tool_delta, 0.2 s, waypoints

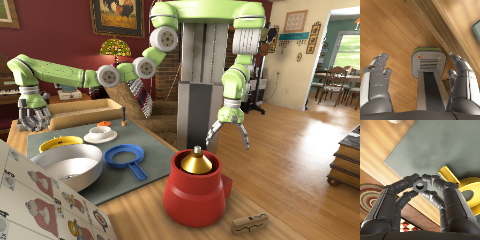R -607 319 732, -1 100 0, 100 1 -7, 3, tips 20 -8 145, 18 11 145, -18 10 145, -18 -11 145. L 198 322 647, 0 100 0, -99 0 13, 126, tips 18 74 147, 18 -74 147, -18 -74 147, -18 74 147. Base. Camera 395, 1 34 94, 100 -4 0

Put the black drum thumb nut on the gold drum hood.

R470554484499501471497t498513494i500479489m500480489r500521489 L500500500500500500500 B500501500
